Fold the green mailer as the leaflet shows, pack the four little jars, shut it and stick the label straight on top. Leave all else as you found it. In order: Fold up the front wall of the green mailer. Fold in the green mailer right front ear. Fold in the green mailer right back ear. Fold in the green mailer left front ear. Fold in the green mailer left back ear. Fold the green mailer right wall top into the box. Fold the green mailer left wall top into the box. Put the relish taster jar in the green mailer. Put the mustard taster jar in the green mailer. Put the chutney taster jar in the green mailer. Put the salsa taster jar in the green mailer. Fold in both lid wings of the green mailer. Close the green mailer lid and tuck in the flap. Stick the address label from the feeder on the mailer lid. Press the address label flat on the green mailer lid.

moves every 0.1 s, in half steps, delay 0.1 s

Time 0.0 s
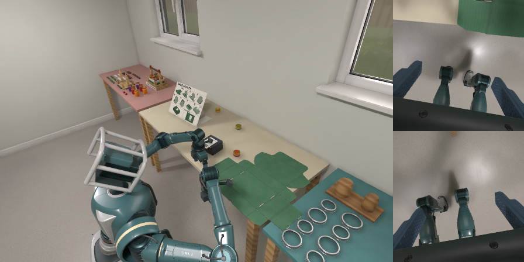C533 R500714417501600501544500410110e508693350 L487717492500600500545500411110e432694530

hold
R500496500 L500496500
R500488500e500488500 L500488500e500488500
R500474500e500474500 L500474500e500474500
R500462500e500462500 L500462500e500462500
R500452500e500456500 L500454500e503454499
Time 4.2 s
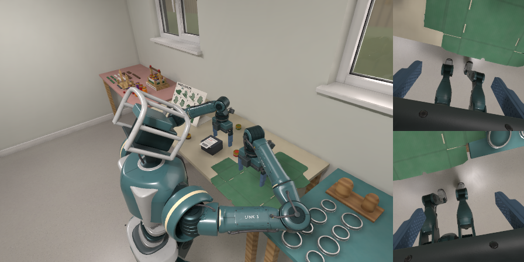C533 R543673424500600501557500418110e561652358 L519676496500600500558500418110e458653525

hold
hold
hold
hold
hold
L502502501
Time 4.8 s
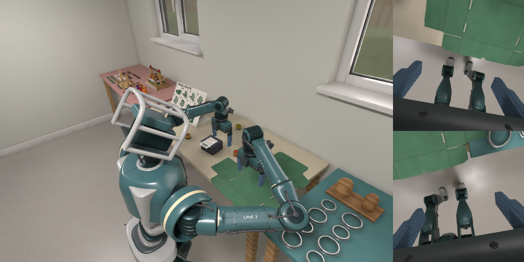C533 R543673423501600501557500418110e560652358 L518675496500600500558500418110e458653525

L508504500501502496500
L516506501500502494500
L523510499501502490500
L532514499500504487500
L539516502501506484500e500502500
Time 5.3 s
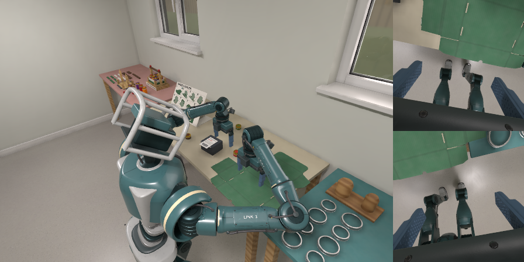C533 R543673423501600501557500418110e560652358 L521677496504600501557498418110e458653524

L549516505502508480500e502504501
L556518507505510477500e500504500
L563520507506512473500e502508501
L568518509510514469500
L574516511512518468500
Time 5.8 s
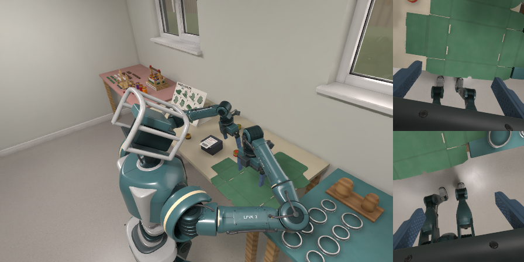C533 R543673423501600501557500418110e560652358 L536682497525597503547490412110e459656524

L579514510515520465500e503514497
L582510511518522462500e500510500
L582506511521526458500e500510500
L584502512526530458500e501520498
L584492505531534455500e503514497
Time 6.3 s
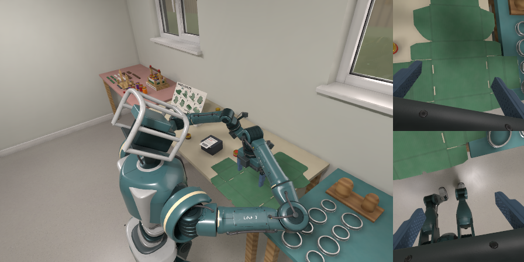C533 R543673423501600500557500418110e560652358 L555685500553585509528492404110e460658523

L580492500537538455500e503516497
L574490492541540456500e503518497
L569486482545544456500e504522495
L560484469550548455500e501520496
L549484457554550454500
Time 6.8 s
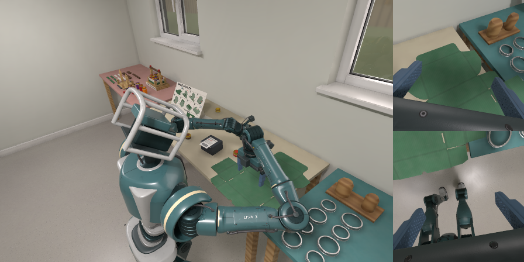C533 R543673423501600501557500418110e560652358 L575683499583555508496521402110e461663522

L539484443559554453500
L528484429569558453500
L519480420584560447500
L510476415600560443500
L502480415608556442500
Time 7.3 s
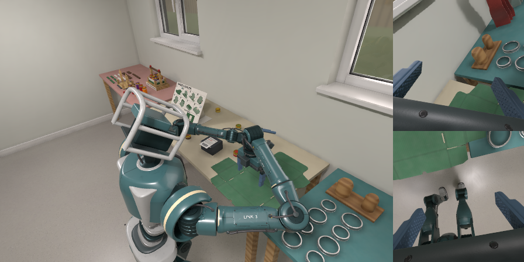C533 R543673423501600501557500418110e560652358 L585678484597518483476578442110e463667520

L496484419613552441500
L489500421613548441500
L483514426613546441500
L478534428612548443500
L475550438612550445500
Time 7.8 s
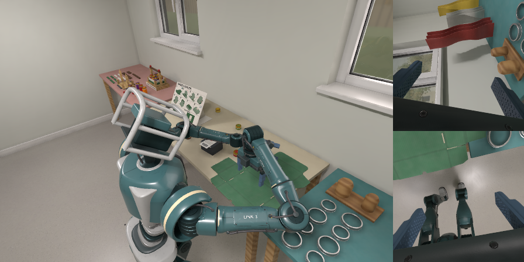C533 R543673423501600501557500418110e560652358 L584677462585506447520589542110e467669516

L473566452608552448500
L471578466605552451500e517498485
L471588480602554455500e516502484
L472592495599556460500e516504482
L473592513594556467500e516498484
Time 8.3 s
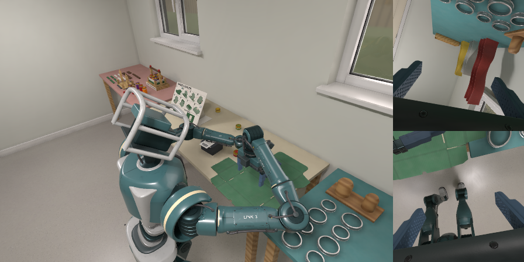C533 R543673423501600501557500418110e560652358 L577694451563535430573503568110e472669512

L475590528591556472500e516498484
L477584541585556476500e516498484
L480576550581554481500e513498485
L481568559575550488500e513500485
L484558564571548493500e511502485
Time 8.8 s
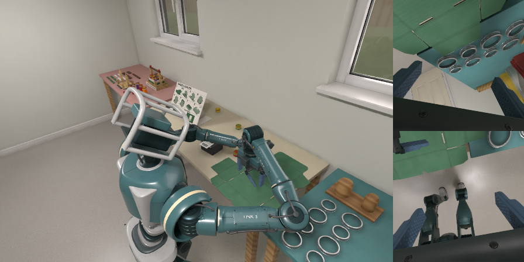C533 R543673423501600501557500418110e560652358 L570717459543573447587451503110e476669508

L485548567566546498500e509498486
L487538567561542500500e508498488
L488528565554538502500e507500490
L489522562549534505500e507498490
L490516558544528506500e507496492
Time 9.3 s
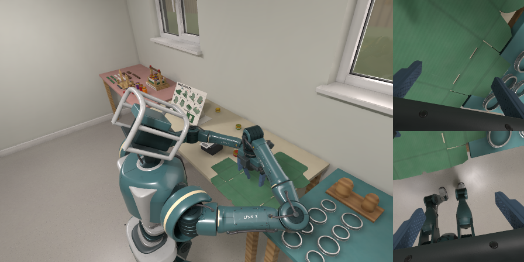C533 R543673423501600501557500418110e560652358 L566729476530594482574465443110e478669505

L492508552538524506500e506496494
L492504546533520508500e505502491
L494502538527516508500e505500491
L495502528521514507500e504500493
L497500524515510505500e503498497
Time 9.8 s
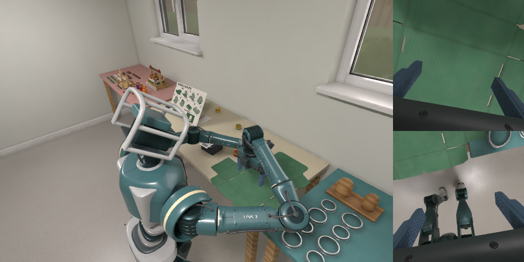C533 R543673423501600501557500418110e560652358 L564731489523597508560492421110e480669502

L498500514510506503500e501500498
hold
L500500500
hold
hold
R486542498507522513476e496506465 L500528500
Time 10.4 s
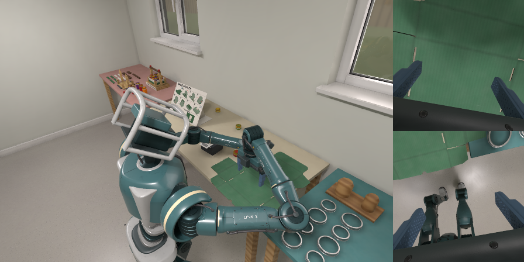C533 R543673423501600501557500418110e560652358 L564731492521597514556500417110e480669502

R470584495513544525460e491512430 L500558500
R464606493516554530460e486530418 L498574499502500501500e502522488
R464604495516556530460e482546423 L498566499e501534484
R463602497516556530460 L499540502
R463600497518556531460
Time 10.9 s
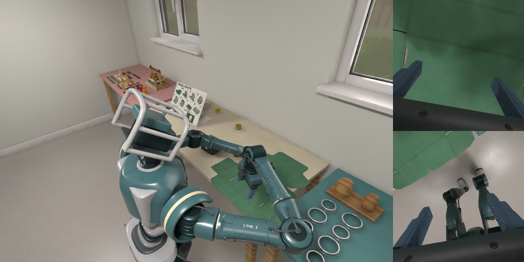C533 R536692423484598513524517404083e558658344 L563744492521597515556501417110e481675499

R462602494518554531460 L501500498501500498500
R464602493516554530460
R464602495516554530460 L499500502
R464602495516556530460
R466602496518556529463
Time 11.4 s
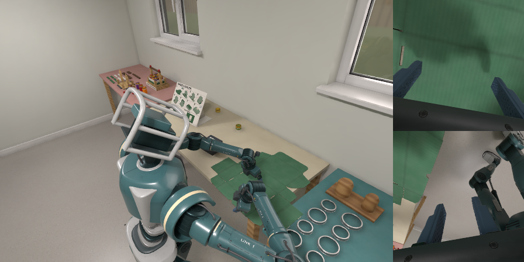C533 R527719422471588539470530409038e549669325 L563746492522596515556500417110e480676499

R466602496518556529500
R466602496516554530500
R468594494514550528500 L500504500
R478560495509532518500 L500518500
R490524497 L501532498
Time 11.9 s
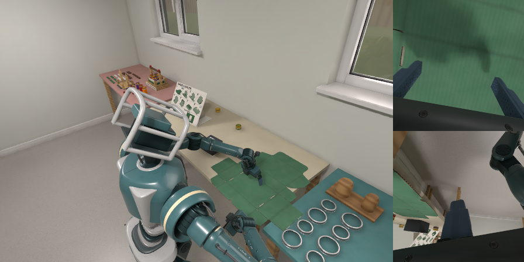C533 R519745421475573564424527440000e540677316 L563746492522596515556500417110e480676499

L501532498
R502500501500500500500 L500522500
L500516500
R500500500 L500514500
hold
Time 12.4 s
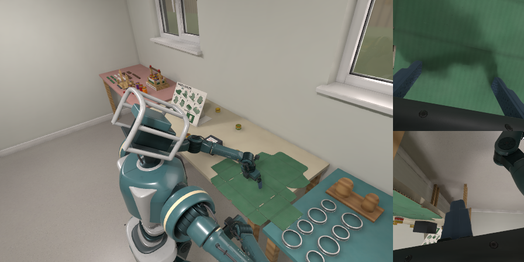C533 R517748420476571567420526445000e539679315 L563753492522596515556500417109e481679496

hold
hold
L500514500
R499502502501500498500 L496516499499500502500
R493514508504502487500 L480518492496500505500
R487528515510504476500 L462518482495500511500
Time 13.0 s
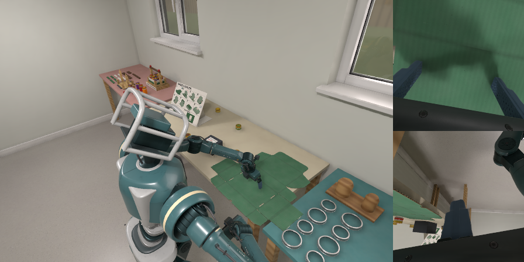C533 R517748420477571567421526445000e538679315 L563753492522596515556500417109e481680496

R482530517512504474500e458560493 L451518476492500512500
R487524515509504478500 L456518480492500512500
R492520512507504479500 L464518482495500511500
R491516514508504480500e445552489 L466518483495502511500
R489516515510504482500e412568481 L465518485495502511500
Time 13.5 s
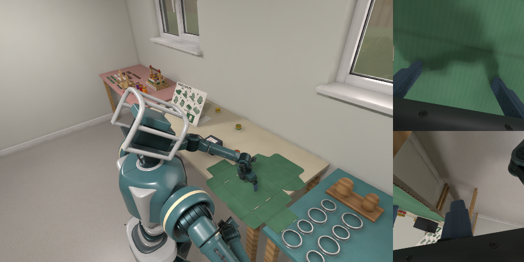C533 R514755424493568573426546451000e530691314 L555753488515598510556500417110e478680501

R489522513508504480500e372580481 L461518484495500511500
R489524513509504478500e342580488 L458518481493500510500
R489526513510506476500e332568502 L454518479492502512500
R488532517511508470500e320558519 L448518478491502514500
R485538521513508464500e314544538 L439518473491500516500
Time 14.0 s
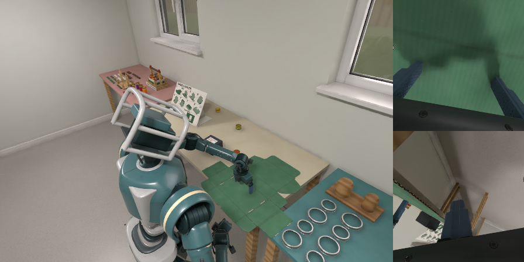C533 R511760427508562578435563458000e497710311 L547753483508599506555500417110e475680504

R485532514511506470500e360524538 L447518475491500514500
R491514508505504485500e435506521 L469518486
Re483500507
hold
hold
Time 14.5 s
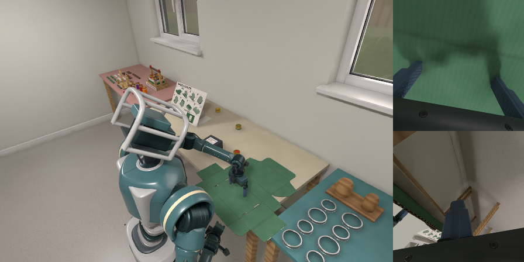C533 R508766430522553582446577465000e470715318 L539753479501600501555500416110e472681507

R515500511 L494516498
R540500527e514524528 L496516499
R538480525e504520526
R512450508
R498430499495498511500
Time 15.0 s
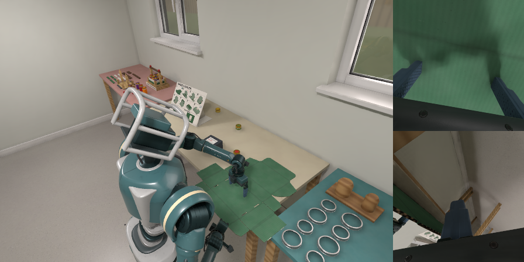C533 R513765434522553582446576465000e472719322 L539753479501600500555500416110e472681507

R502428501487496529500
R514430509481494542500
R524432516477494547500 L496518499
R535442523476494551500
R543452530474494555500
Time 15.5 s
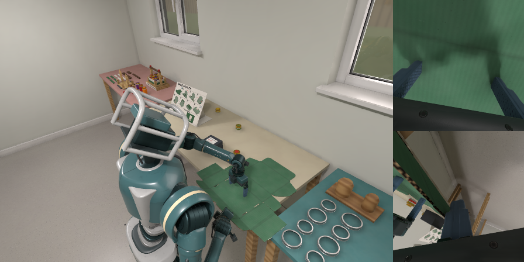C533 R515748434504567574430555454000e481722326 L539753479501600501555500417110e472681507

R551464533476496557500
R558476535476498557500e605510606
R563494539479498546500e583500595
R567510542487498527500e564492577
R556520534494500513500e541490551
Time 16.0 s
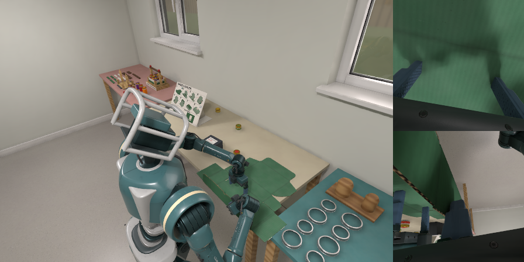C533 R527740443467574559417506445000e508727351 L539753479501600501555500417110e472681507

R542522526
R527518515
R518512510
R494498486501502496500
R464478453502504492500
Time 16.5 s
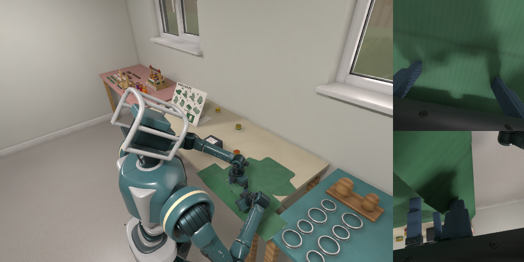C533 R534743447461573557417500444000e513726358 L539753479501600501556500417110e472681507

R447480429507504479500e442506411
R449498423516502463510e415500390
R462510427512502462509
R478514428497502476519
R494512431483502493500
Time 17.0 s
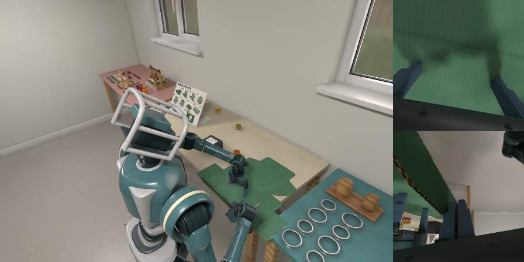C533 R523741430481575563419524447008e497724332 L539753479501600501556500417110e472681507

R504512432472502508519
R510510434466502515500e533486487
R512510435463502518500e537486495
R509508450471502514500e528490496
R505504477
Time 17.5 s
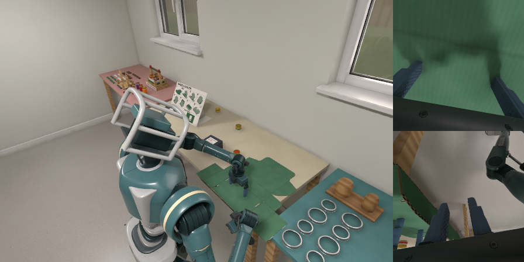C533 R524743414476586545417506445030e501721328 L539753479501600501556500417110e472681507

R502502494
R502500501
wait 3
R501502503
hold
hold
R504500501500500500507
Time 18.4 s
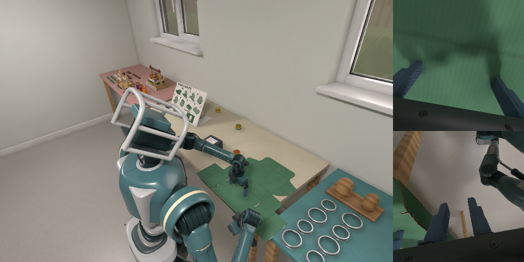C533 R525744411474588539416500445030e503720327 L539753479501600501556500417110e472681507

R517498507500498500500
R529496513500496500514
R529496513
R522496511500498500517
R515496511
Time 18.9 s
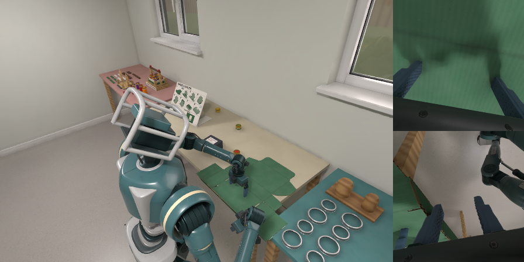C533 R529743413473588539418500443049e508720330 L539753479501600501556500417110e472681507

R515496513500500500510
R520498523e528498519
R528500536e543492524
R527500555
R518500569500500500500
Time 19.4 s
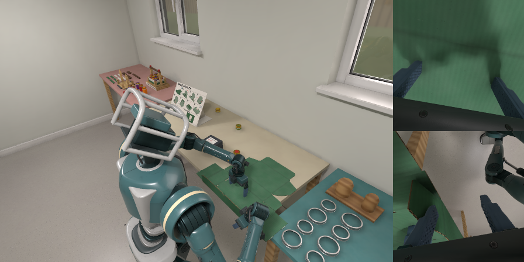C533 R534742417473588539418500443067e514719335 L539753479501600501556500417110e472681507

R496500574
R477500573500500500488
R468500563
R469500551502500501480
R478500535e491510529
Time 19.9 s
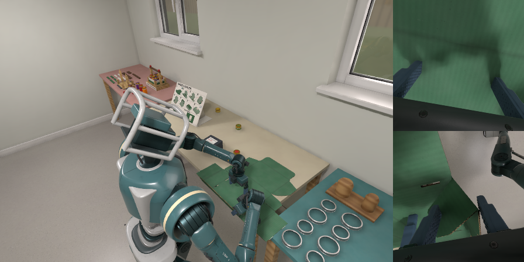C533 R532742435473588538418499443055e520722350 L539753479501600501556500417110e472681507

R486502523500500500483e492508520
R493502517
R494502513500500500490
R497500510500500500490
R498502508500500500490
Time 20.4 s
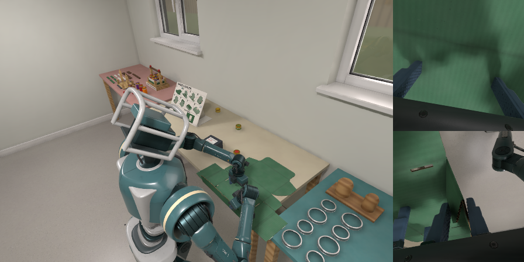C533 R528742441473588538418500443024e518723355 L539753479501600501556500417110e472681507

R500502506500500500490
R501502504500500500493
hold
R497500501
hold
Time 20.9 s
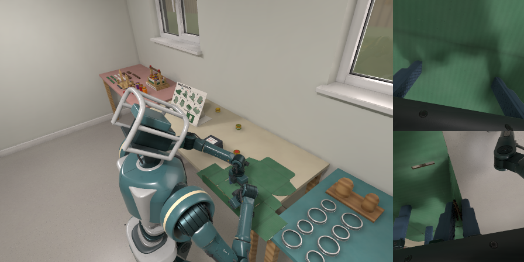C533 R529742442475589539417501444012e519723356 L539753479501600501555500417110e472681507

hold
R498498499501498503510
R498496499501498503512
R503496499
R506490495 L494516498
R517462486505500506500e523486486 L494510500
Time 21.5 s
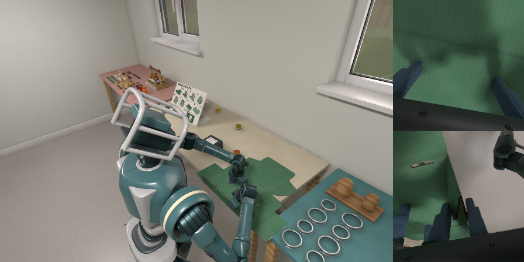C533 R528741442474588539417501444024e519723356 L539753479501600501555500417110e472681507

R531436476510500507497e539472475 L493506502
R547440477512500508500 L492500504
R561462486512500508494 L492494504
R581484494513500511500 L494488505
R597494497515500511495 L498484506
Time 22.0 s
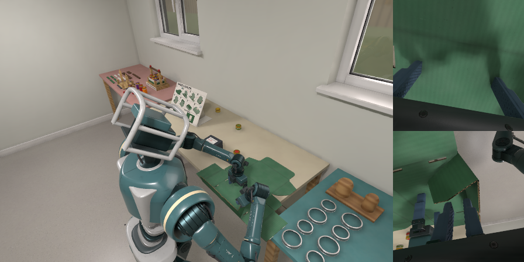C533 R537730438469583546418500443015e526718352 L538753480500600500555500416110e471681508

R605500499517500512500 L498484506
R601502500515500511500e527482521 L497486503500496500500
R576510499511500505500 L494492498500474500500
R549516498504500501500 L492500491500452500500
R537520497 L489502488500440500500
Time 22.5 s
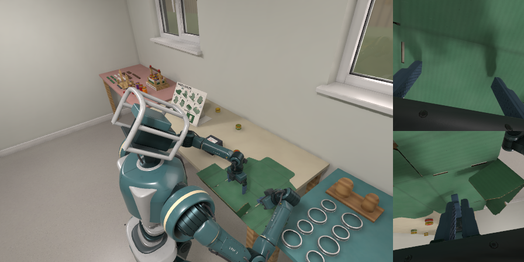C533 R562730438461573556418500443010e533713355 L537750480500600500561500421110e470679510

R534520498498502499503 L488504490500438500500
R534520498 L488504490500438500500
R534520498501500498494 L488504490500438500500
R534520498501500498500 L488502490500436500500
R534518498500500500496 L488502490500436500500
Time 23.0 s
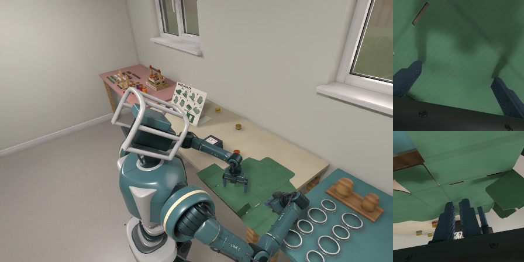C533 R571735437461573556418500443011e536710358 L534750477500600501594500465110e469681510

R535518496 L489502488500438500500
R535520496500502500495 L489502488500438500500
R534520498 L489502488500438500500
R536518499499500497500 L488502490500438500500
R536518499 L488504490500438500500
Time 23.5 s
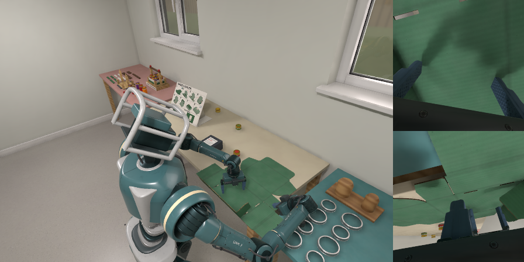C533 R580740436461573557418500443000e540707362 L531751475500600501598500521110e467684510

R534520498 L490506491500442500500
R527524502 L494518492498462499500
R520526508 L497530497501486498500
R517528512 L500522500507498492500
R517528514 L502510501512500483500
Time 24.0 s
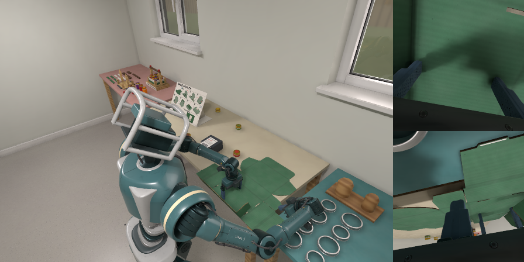C533 R587745437461573556418500443000e544702368 L529754473500600500582500557110e465688509

R517530512 L502510501514500477500
R516528516 L502508501514500477500e483512507
R504518522 L502510501509500486500
R489508528
R480502529
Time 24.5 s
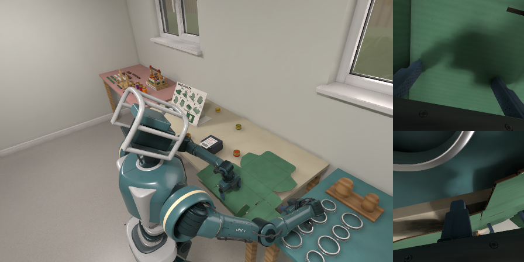C533 R590752441461573556418500443000e546698376 L529752473514598510581483556110e463688512

R480500529 L504514501
R484492524 L504518501496500505500
R488484517 L502520501489500513500
R493478510 L502522501488502519500
R493476508e494510498 L500522500488502519500
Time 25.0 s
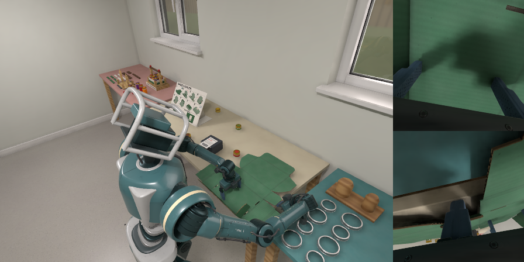C533 R586750447461573556418500443000e544700377 L529753473509599506582489557110e464688511

R488472519 L500520500493500510500
R478470535
R472468544
R472472544
R471480545
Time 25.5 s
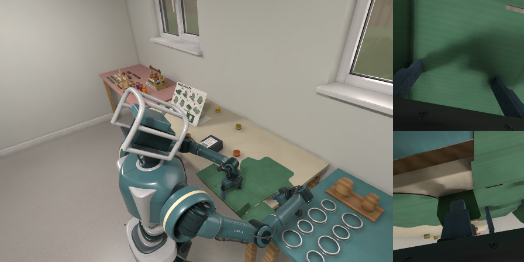C533 R582743453462574556418500443000e542702378 L529754473500600500582500557109e466688509

R468490549
R468504549
R469516547
R472528542
R475538538
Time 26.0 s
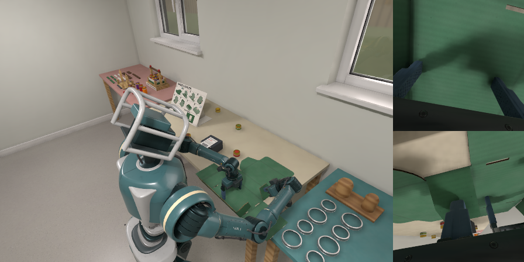C533 R573741465462574556418500443000e540704383 L529754473500600500582500557109e466688509

R482546530
R486548523
R492534512
R498516506
L498516499500502500500
